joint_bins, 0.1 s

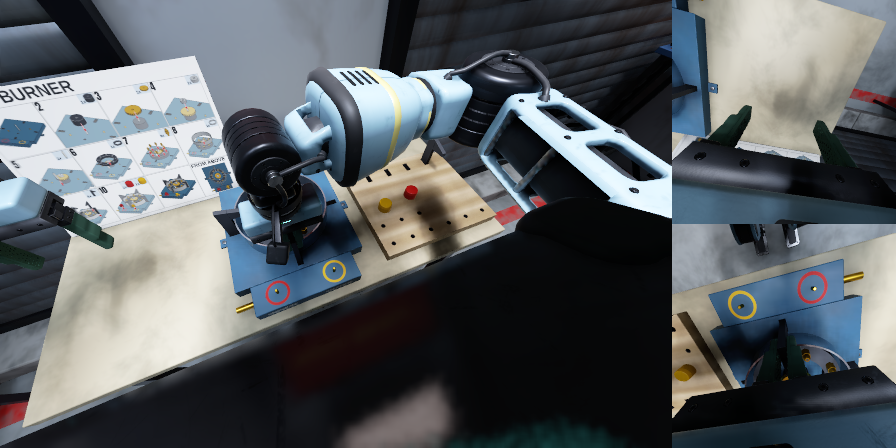R joints 116 19 -89 114 -92 91 -85, 394 -24 79, 0 0 -100, 0 100 0, 10. L joints 124 59 -89 110 95 -95 50, 479 303 137, 0 0 -100, 1 100 0, 87. Torso joints 390. Base. Head -22 58. Camera 184 -26 453, 49 -20 -85, -37 -93 0

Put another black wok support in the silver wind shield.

127 128 127 128 127 127 128 0 128 128 128 128 128 128 128 201 128 128 128 128 128 128
